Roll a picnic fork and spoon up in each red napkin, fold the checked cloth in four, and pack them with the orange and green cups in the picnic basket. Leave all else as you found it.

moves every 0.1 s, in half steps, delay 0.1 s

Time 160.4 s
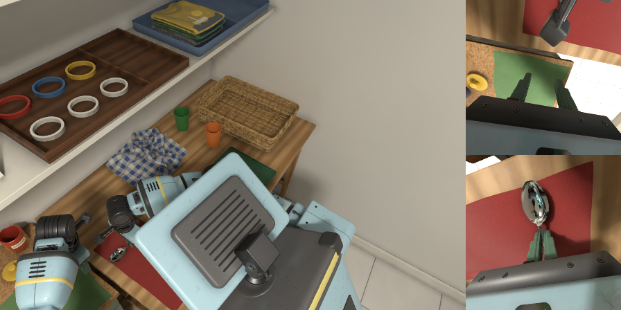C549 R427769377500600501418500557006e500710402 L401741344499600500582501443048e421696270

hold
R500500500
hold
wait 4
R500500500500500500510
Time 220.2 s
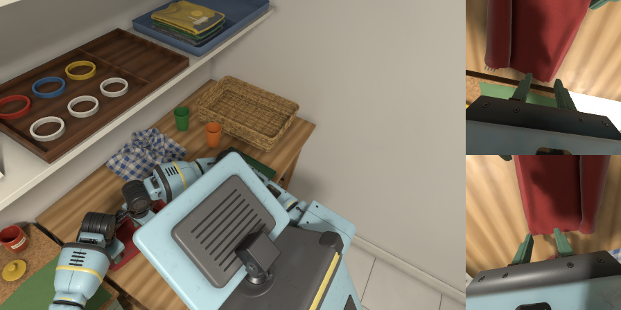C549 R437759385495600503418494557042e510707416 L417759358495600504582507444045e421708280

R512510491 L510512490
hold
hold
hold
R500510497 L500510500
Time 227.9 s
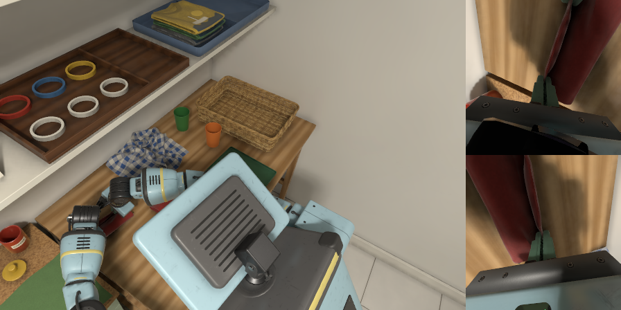C549 R404768410467591523424460551002e500715403 L385765382467592523576540448003e429714297

R493496502500502500500 L493498505502502501500
R494500501
L497500500
hold
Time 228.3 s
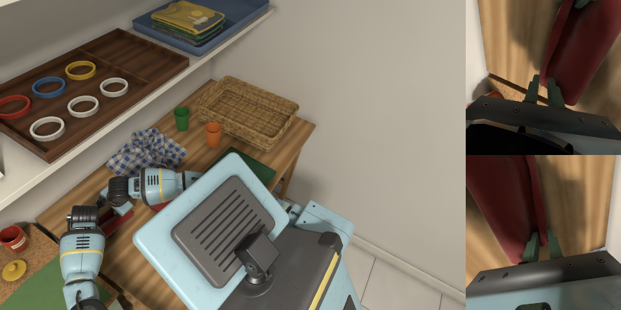C549 R403767411467591523425460552017e499715401 L384765383466591524575541448018e429715298

hold
R491490505500500503503 L493492509502500501503
R483482512502500504500 L485484513502498501500
R485472509 L487474510
R495466503 L495466503
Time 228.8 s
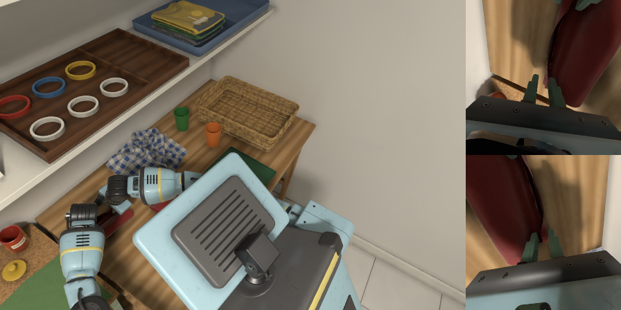C549 R402765412465591524425458552020e498714399 L382763384466591524575542449021e430714300

R500460500 L500458500
R504458498498500499505 L504456498500500500505
R512456494497500498500 L511460493497500498500e498472499
R522456492497500495503e511468519 L519460489495500493503e501468493
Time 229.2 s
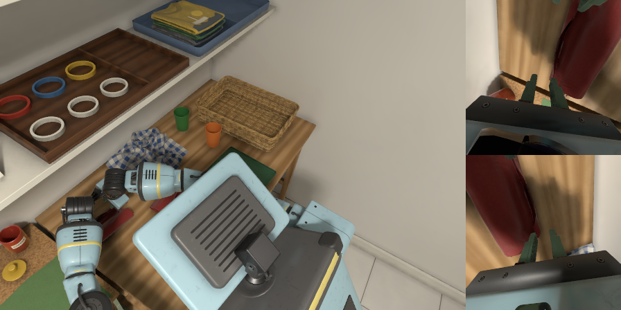C549 R401757412466591523425458552025e497710398 L382755385466591524575542449026e431710301

R531460489495500493500e519468528 L529462482495500493500
R538462484496500492503 L536466480495500493503
R541470484495500491500 L539474480493500492500
R541474484493498489504 L537476478493500489503
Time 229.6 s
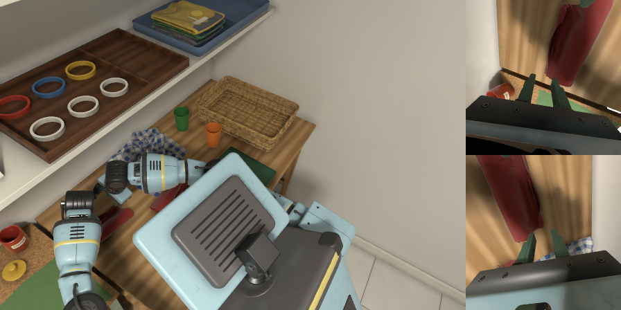C549 R408748409470593521424463553031e501704404 L388747381470593521577536447032e429704298

R540478485491498488500 L537484478491500488500
R540482485491500488500 L536486480491500488503
R541486484491500488500 L536488480491500488500
R538488487493500489504 L534490479491500488500
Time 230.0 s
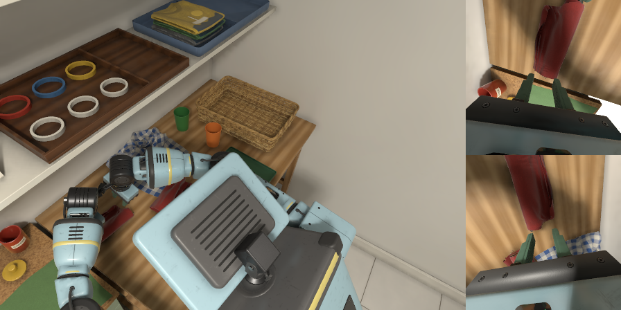C549 R416743406477596515421473554035e505701409 L396743377478596515579527445038e428702295

R534490489493500489500 L532494482493500489500
R530494491495500491500 L527498485495500491500
R518498494497500495500 L515500491
L505502497498500499503
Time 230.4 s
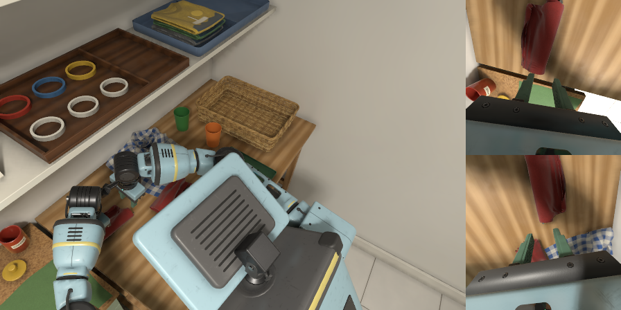C549 R424741403484598510419481555039e508700412 L403741373485598510581518444038e427701293

L500500500
hold
hold
hold
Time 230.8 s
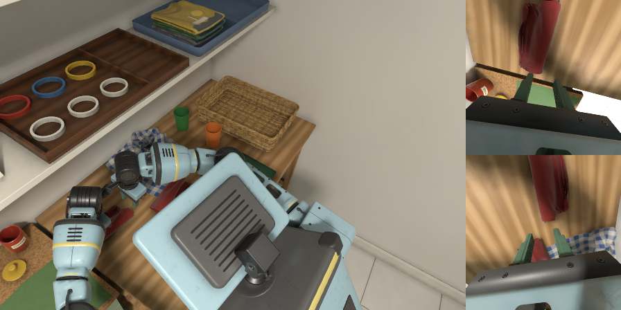C549 R425741403485598510419482556039e508700412 L404741372486598510581517444041e427701293

B500499500
B500495500
R500500500 B501490500
B501485500
B502480499
